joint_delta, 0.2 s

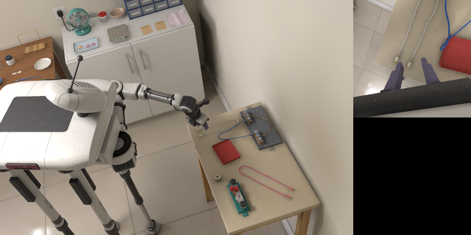R joints -111 100 91 126 -83 -77 105, 540 335 87, 18 21 -96, 85 -53 4, 40. Torso joints 596. Base. Camera 810 -920 1623, -20 64 -75, 98 12 -16

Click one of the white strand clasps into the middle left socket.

R523495524463459479661500 B500500500
